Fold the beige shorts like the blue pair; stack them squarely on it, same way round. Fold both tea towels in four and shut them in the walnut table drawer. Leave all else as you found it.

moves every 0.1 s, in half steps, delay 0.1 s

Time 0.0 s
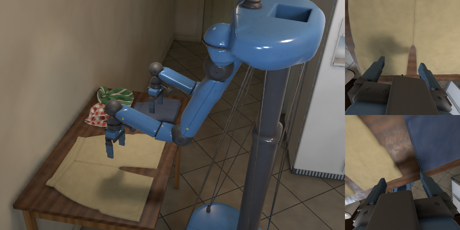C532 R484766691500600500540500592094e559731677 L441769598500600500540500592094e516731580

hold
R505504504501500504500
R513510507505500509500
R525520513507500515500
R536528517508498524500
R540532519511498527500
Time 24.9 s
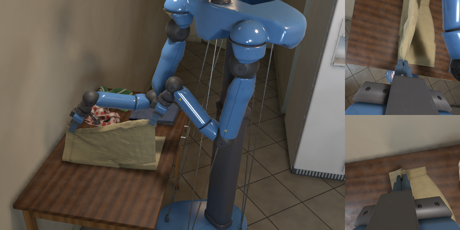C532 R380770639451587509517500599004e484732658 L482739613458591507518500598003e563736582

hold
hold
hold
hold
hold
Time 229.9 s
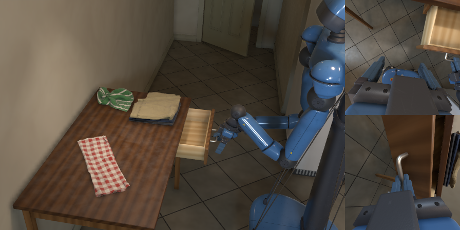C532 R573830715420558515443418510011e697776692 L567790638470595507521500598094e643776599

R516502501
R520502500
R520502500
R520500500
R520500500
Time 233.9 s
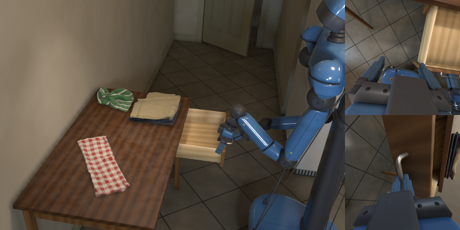C532 R597830710420558514443419510011e718770688 L567790638470595507521500598094e643776599

R520500502
R521502501
R521502501
R521502501
R520502502
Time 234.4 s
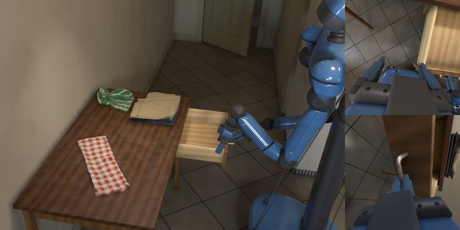C532 R600830710420558514443419510011e721768687 L567790638470595507521500598094e643776599

R520502502
R521502501
R521502501
R521502501
R521502501
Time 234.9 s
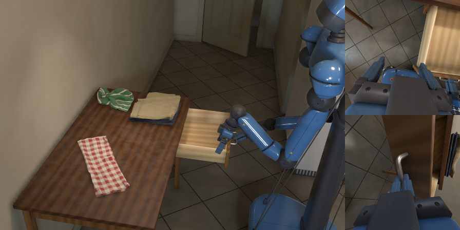C532 R603830709420558514443419510011e723767687 L567790638470595507521500598094e643776599

R521502501
R521502501
R521502501
R521502501
R520502502
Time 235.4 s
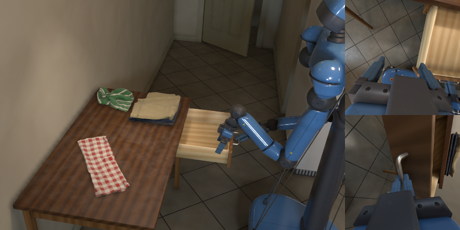C532 R606830708420558514443419510011e726766686 L567790638470595507521500598094e643776599

R520502502
R521502501
R521502501
R521502501
R517502502
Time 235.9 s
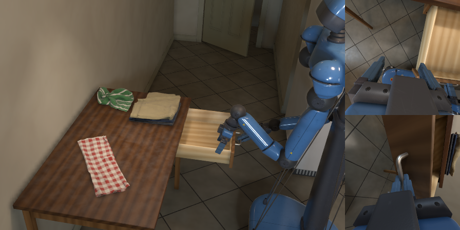C532 R609830708420558514443419510011e728764685 L567790638470595507521500598094e643776599

hold
R511502504
hold
hold
R501500502500500500500
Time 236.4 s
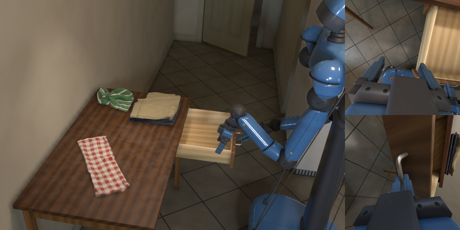C532 R610830708420558514443419510011e729764685 L567790638470595507521500598094e643776599

hold
hold
hold
hold
R500500500
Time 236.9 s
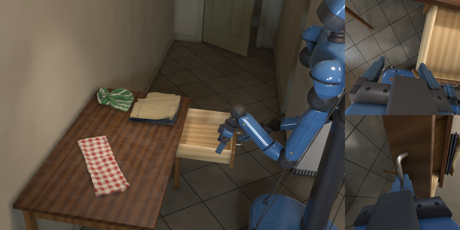C532 R610830708420558514443419510011e729764685 L567790638470595507521500598094e644776599

hold
hold
hold
hold
hold
hold
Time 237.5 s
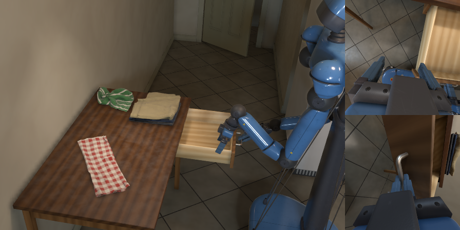C532 R610830708420558514443419510011e729764686 L567790638470595507521500598094e644776599

hold
R500500500500500500524
hold
hold
hold
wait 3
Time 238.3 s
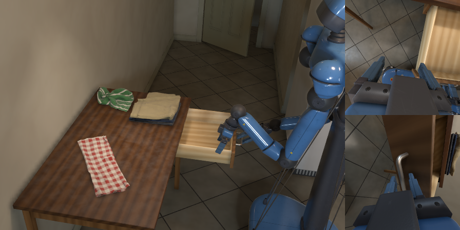C532 R610830708420558514443419510035e729764686 L567790638470595507521500598094e643776599

hold
R522492498502500499500
R543484497
R548474496499500498500
R542462495498502497500
R525450496493506491500
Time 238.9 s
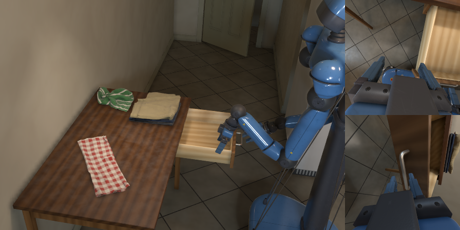C532 R618825707421559514442419511035e735759683 L567790638470595507521500598094e643776599

R508440501485510481500
R498436504483512475500
R497436502482514476500
R497450502482516481500
R495466504484520482500
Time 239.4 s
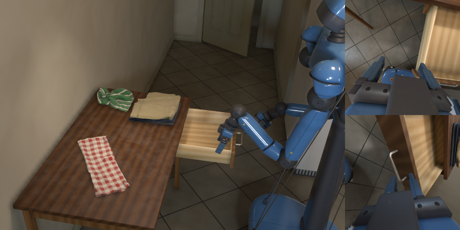C532 R620809707435575512430434528035e737758682 L567790638470595507521500598094e643776599

R490474503482524484500
R485478504482528486500
R480482503485528487500
R474484502485528487500
R468484502483528488500
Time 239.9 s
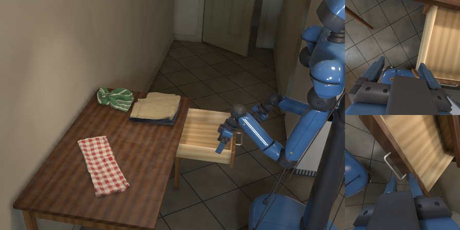C532 R616802708449585514433451555035e726766688 L567790638470595507521500598094e643776599

R466484499482528486500
R462488499483528485500
R457490500485528487500
R453490498483528488500
R450490498483528488500
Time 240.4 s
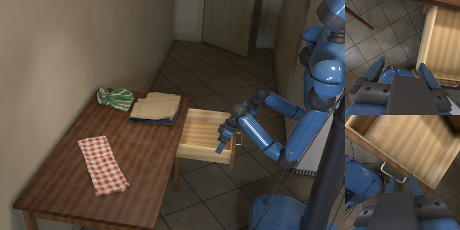C532 R605799708463592511447469579035e703775692 L567790638470595507521500598094e644776599

R446494499483528488500
R445496497485528487500
R453498498487522490500
R466498499489514493500
R484498499495508496500
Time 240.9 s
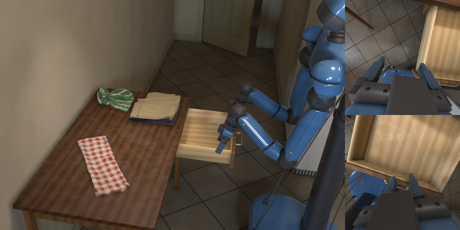C532 R591798708476597505465487593035e678777695 L567790638470595507521500598094e644776599

hold
R502500499
hold
hold
R500492500e500492500 L500492500e500492500
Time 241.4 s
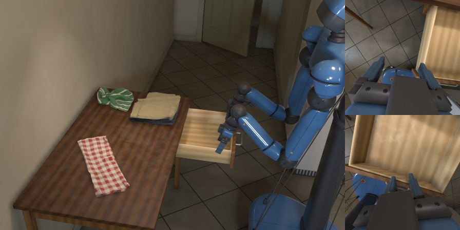C532 R590798708477597504467488594035e674777696 L567790638470595507521500598094e644776599

R500480500e500480500 L500480500e500480500
R500468500e500468500 L500468500e500468500
R500456500e497462500 L502456499e498462501
R500448500e493460501 L502448499e495458504
R500452500e496460501 L500452500e497460502
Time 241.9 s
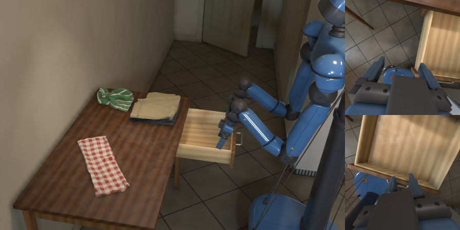C532 R590789708476597504467488594035e674771696 L567781638470595507521500598094e643769599

R500460500e500460500 L498460501e500460500
R500462500e500460500 L500462500e500460500
R500462500e500460500 L500460500e500460500
R500460500e500460500 L500460500e500460500
R500458500e500460500 L500458500e500460500
